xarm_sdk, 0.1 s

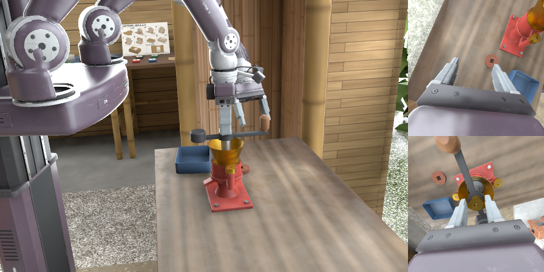R 413 51 204, 0 0 -100, 5 -100 0, 41. L 498 284 144, 23 -52 -82, -92 -39 -1, 76. Base. Camera 453 -956 552, -9 93 -35, 100 8 -5
right.set_servo_cartesian([412.7, 50.8, 204.5, 179.8, 0.1, 3.0])
right.set_gripper_position(370)
left.set_servo_cartesian([497.7, 284.4, 144.0, -179.1, -35.0, -67.6])
left.set_gripper_position(691)
base.move(0.0, 0.0, 0.0)

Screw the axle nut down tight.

right.set_servo_cartesian([412.9, 51.0, 204.4, 179.9, 0.2, -3.1])
right.set_gripper_position(201)
left.set_servo_cartesian([497.7, 284.5, 144.0, -179.2, -35.0, -67.6])
base.move(0.1, 0.0, 0.0)
